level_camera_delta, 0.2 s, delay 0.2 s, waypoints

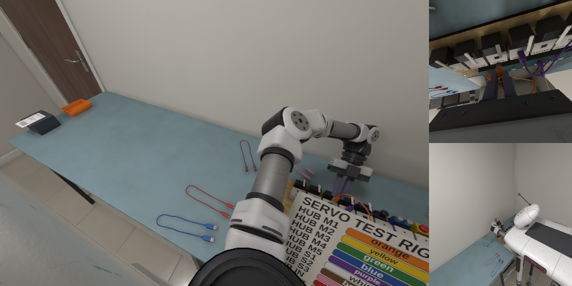R 441 552 291, -26 77 -58, 90 -2 -44, 13. Base. Camera 644, 0 71 71, 100 0 0

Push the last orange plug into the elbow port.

R500514500499501501493 B500500500
